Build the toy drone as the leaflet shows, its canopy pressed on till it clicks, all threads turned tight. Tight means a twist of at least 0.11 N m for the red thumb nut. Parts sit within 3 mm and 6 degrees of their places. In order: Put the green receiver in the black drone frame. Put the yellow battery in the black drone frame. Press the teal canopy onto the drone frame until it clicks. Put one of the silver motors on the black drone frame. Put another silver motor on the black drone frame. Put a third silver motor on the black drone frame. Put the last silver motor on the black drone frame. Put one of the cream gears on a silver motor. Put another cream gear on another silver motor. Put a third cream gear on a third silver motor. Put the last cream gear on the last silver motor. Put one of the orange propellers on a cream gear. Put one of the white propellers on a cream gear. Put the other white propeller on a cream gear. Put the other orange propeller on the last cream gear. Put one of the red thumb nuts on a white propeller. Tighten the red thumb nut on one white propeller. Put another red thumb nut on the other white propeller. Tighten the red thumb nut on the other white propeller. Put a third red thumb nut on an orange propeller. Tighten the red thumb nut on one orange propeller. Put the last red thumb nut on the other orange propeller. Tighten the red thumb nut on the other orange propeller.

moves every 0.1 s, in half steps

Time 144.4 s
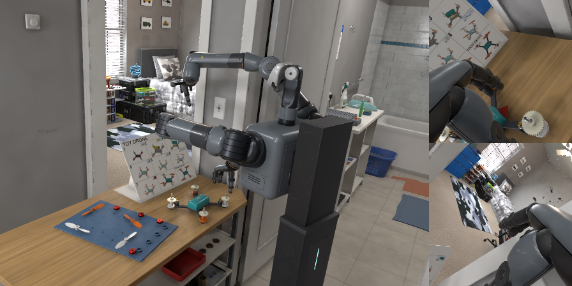C519 R469587679511590542470463588096t517487622i529606623m506607625r482607621e559538623 L522674617500600500561500421082t517501624i528405625m506400625r487460566e461593568

L421486460502462499500t500488500i499510500m500512500
L401492451500448500500t500489500i499509500m500512500
L390498446500440500500t500487500i499510500m500512500
L387504444499438498500t500484500i499510500m500512500
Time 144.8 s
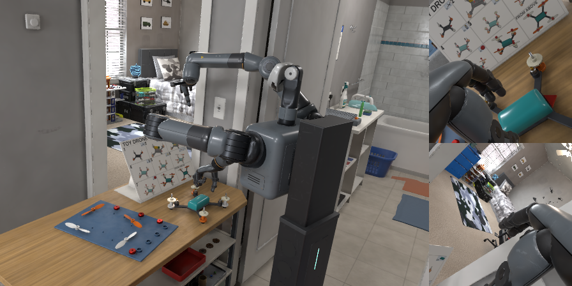C519 R469587679511590542470463588096t517487622i529606623m506607625r482607621e559538623 L500673606500600501587500451053t517486624i527418625m506415625r487460566e453590553

L386506442500436500500i499510500m500512500
L386510442500434500500t500491500i499512500m500512500
L387512444500434500500t500499500i499506500m500512500
L386516442500434500500t500498500i499506499m500505500
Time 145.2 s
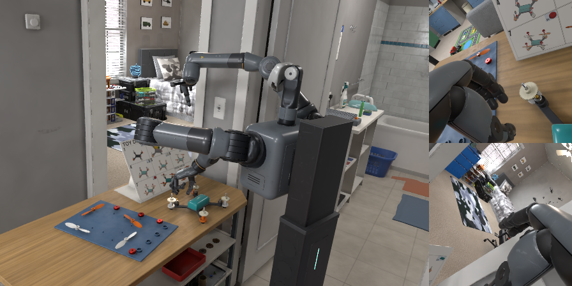C519 R469587679511590542470463588096t517487622i529606623m506607625r482607621e559538623 L475676593500600501600500499030t517476624i526429625m506430625r487460566e449589534

L386518442500436500500t500501500m500501500
L387520444498436501500t500495499i500505499m500501499r500500499
L389524444498438501500t500499500i500501500m500502500r500500501
L390528446500440500500t500497499r500501500
